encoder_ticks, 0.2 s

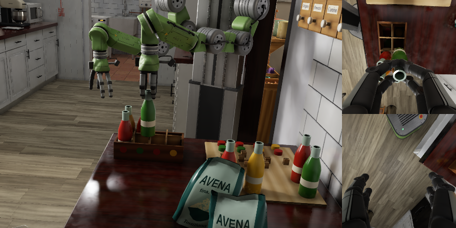R joints 24 -32 85 55 127 139 42, 419 -351 164, 0 0 -100, 49 87 0, 126, tips 18 -74 147, 18 74 147, -18 74 147, -18 -74 147. L joints -21 24 59 27 123 143 -10, 586 6 249, -1 1 -100, 90 44 0, 0, tips 19 5 144, 18 -4 145, -18 -4 145, -18 5 145. Torso joints 831. Base. Camera 1609 632 604, -84 -43 -33, -48 88 6
2325,1684,3018,2679,3489,3632,2522,126,18,-74,147,18,74,147,-18,74,147,-18,-74,147,1810,2325,2721,2352,3450,3679,1939,0,19,5,144,18,-4,145,-18,-4,145,-18,5,145,831,0,0,2048

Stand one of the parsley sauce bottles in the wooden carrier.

2325,1682,3019,2680,3489,3632,2522,126,18,-74,147,18,74,147,-18,74,147,-18,-74,147,1791,2364,2673,2357,3466,3661,1973,0,19,-23,125,18,36,112,-18,37,111,-18,-37,110,831,0,0,2048
